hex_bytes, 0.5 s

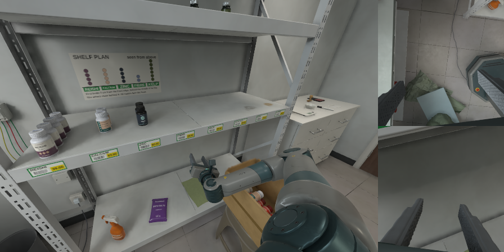R 47 521 611, -19 19 96, 93 35 11, 63. L -711 3 -102, 0 100 0, 76 0 64, 128. Base. Head -40 28. Camera 1107, 0 46 89, 100 0 0

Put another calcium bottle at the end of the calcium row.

802CDA89D4B350695E823800800800800800800000800800800800800
